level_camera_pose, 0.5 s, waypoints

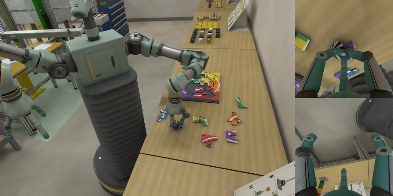R -496 497 539, 0 100 0, 89 0 46, 142, tips 0 -82 147, 71 41 147, -71 41 147. L 67 732 747, 0 100 0, -49 0 -87, 12, tips 0 14 147, 13 -7 147, -12 -6 147. Base. Camera 1578, -7 60 80, 99 11 0
R376624385500600500589500546142t500500500i500500500m500500500 L517683437500600500451500413012t500500500i500500500m500500500 B500500500

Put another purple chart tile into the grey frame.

L517682437500600500451500413000t500489494i485508491m516509491
